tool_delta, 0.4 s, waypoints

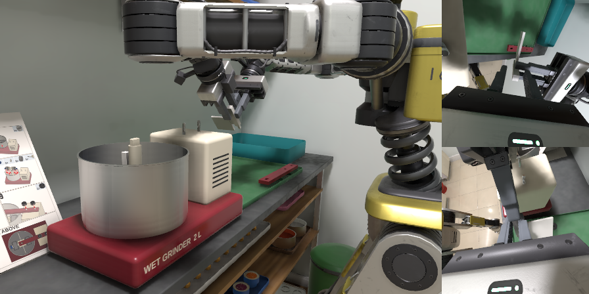R 39 91 928, -36 71 -61, -86 0 51, 13. L 25 81 909, 37 71 61, 35 -71 62, 36. Base. Camera 348, 0 20 98, 100 -3 0

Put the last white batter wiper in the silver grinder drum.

R500500500500500500487 L500500500500500500464 B500500500
